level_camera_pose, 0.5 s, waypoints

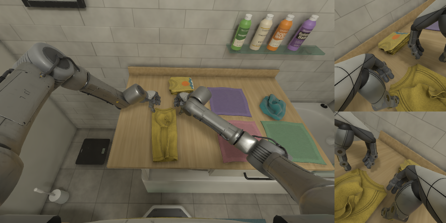R 80 690 556, -18 98 -6, -28 0 96, 44, tips 14 20 134, 25 81 135, 7 80 135, -11 81 132. L -54 693 570, 18 98 -5, -30 0 -95, 43, tips 14 -21 134, 25 -80 135, 7 -81 136, -11 -81 132. Base. Head 0 52. Camera 1610, 2 79 61, 100 -2 0
R520673389482598494472500596044t500500500i500500500m500500500r500500500 L486673393518598495470500405043t500500500i500500500m500500500r500500500 B500500500 E500500

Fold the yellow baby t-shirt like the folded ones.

R514676395480598497483500599044t500499500 L484676394520598496482500402043i500501500m500501500
